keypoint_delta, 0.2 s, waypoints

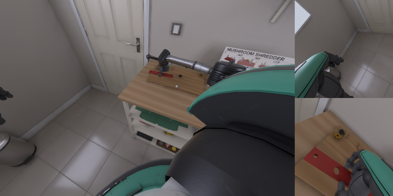R 119 457 677, -1 100 -1, 32 1 95, 19, tips 17 23 107, 17 69 108, 6 44 63, -10 42 56, -22 42 51. L -435 248 182, 0 100 0, 60 0 -80, 96, tips 15 12 123, 21 -106 124, 4 -106 125, -13 -107 122, -28 -104 102. Base. Head -37 46. Camera 527, 2 74 68, 100 -2 0

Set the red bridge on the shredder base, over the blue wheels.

R505462487508499512491499486t500505498i501493498m500500500r500500500l500500500 L500500499500500501501500501 B500500500 E500499
